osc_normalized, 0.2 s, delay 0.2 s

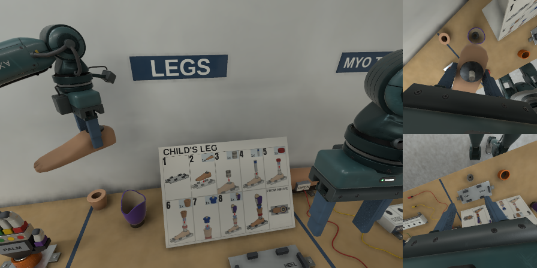R 339 -151 318, -1 0 -100, -26 97 0, 63. L 460 353 345, -1 1 -100, -49 -87 0, 53. Base. Camera 119 17 569, 87 17 -47, 19 -98 0

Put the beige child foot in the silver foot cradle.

[0.000, 0.000, 0.000, 0.000, 0.000, 0.000, -0.15, 0.000, 0.000, 0.000, 0.000, 0.000, 0.000, 0.20, -0.024, -0.036, -0.088]
